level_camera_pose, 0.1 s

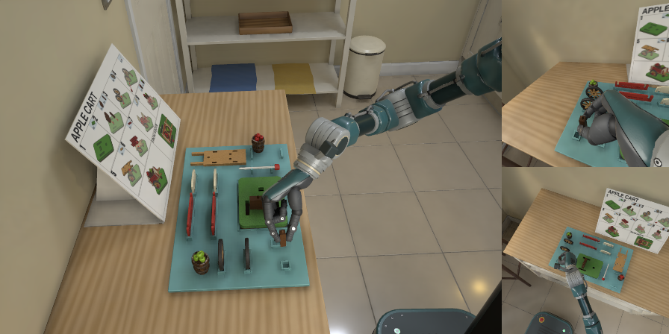R 51 667 527, 4 74 -67, -100 1 -5, 0, tips 15 37 124, 16 59 126, 6 44 67, -10 40 60, -21 39 54. Base. Camera 750, -2 67 74, 100 2 0
R513667382504574433400501495000t500500500i500500500m500500500r500500500l500500500 B500500500

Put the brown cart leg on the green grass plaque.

R510662394504574433400501495000t501511496i502489497m500500497r500501497l500501498
